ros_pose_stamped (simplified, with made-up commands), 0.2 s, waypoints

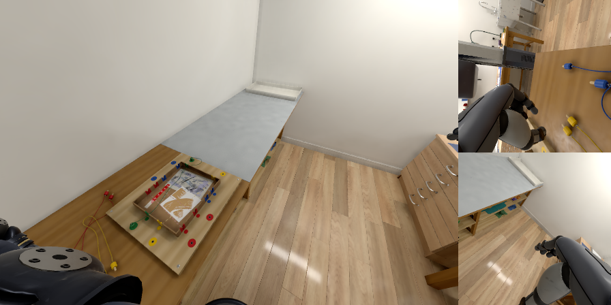R 460 -309 1279, 0 0 -100, 100 0 0, 96, tips 15 -12 123, 21 106 124, 4 106 125, -13 107 122, -28 104 102. L 90 468 909, 46 -32 -83, 62 79 4, 14, tips 16 -27 124, 15 -67 125, 6 -44 74, -10 -40 66, -21 -39 60. Base. Head 20 40. Camera 130 29 1445, 72 26 -64, 34 -94 0
right_pose: {position: {x: 0.4601, y: -0.3091, z: 1.2791}, orientation: {x: -0.707, y: -0.707, z: 0.000, w: 0.000}}
right_gripper: {position: 0.0960}
right_thumb: {thumb_x: 0.0149, thumb_y: -0.0120, thumb_z: 0.1231}
right_index: {index_x: 0.0211, index_y: 0.1056, index_z: 0.1242}
right_middle: {middle_x: 0.0039, middle_y: 0.1063, middle_z: 0.1253}
right_ring: {ring_x: -0.0125, ring_y: 0.1067, ring_z: 0.1216}
right_little: {little_x: -0.0282, little_y: 0.1044, little_z: 0.1022}
left_pose: {position: {x: 0.0902, y: 0.4678, z: 0.9089}, orientation: {x: 0.318, y: 0.903, z: -0.077, w: 0.280}}
left_gripper: {position: 0.0138}
left_thumb: {thumb_x: 0.0156, thumb_y: -0.0267, thumb_z: 0.1245}
left_index: {index_x: 0.0154, index_y: -0.0674, index_z: 0.1254}
left_middle: {middle_x: 0.0064, middle_y: -0.0436, middle_z: 0.0743}
left_ring: {ring_x: -0.0096, ring_y: -0.0401, ring_z: 0.0661}
left_little: {little_x: -0.0214, little_y: -0.0388, little_z: 0.0600}
base: {forward: 0.0000, left: 0.0000, turn_left: 0.000}
head: {pan: 0.347, tilt: 0.698}

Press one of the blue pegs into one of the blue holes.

right_pose: {position: {x: 0.4600, y: -0.3093, z: 1.2791}, orientation: {x: -0.707, y: -0.707, z: 0.000, w: 0.000}}
left_pose: {position: {x: 0.0547, y: 0.4673, z: 0.9028}, orientation: {x: 0.446, y: 0.839, z: -0.121, w: 0.287}}
left_gripper: {position: 0.0132}
left_thumb: {thumb_x: 0.0154, thumb_y: -0.0258, thumb_z: 0.1245}
left_index: {index_x: 0.0148, index_y: -0.0684, index_z: 0.1253}
left_middle: {middle_x: 0.0063, middle_y: -0.0437, middle_z: 0.0746}
left_ring: {ring_x: -0.0097, ring_y: -0.0401, ring_z: 0.0659}
left_little: {little_x: -0.0212, little_y: -0.0389, little_z: 0.0601}
base: {forward: 0.0000, left: 0.0000, turn_left: -0.001}
head: {pan: 0.339, tilt: 0.698}
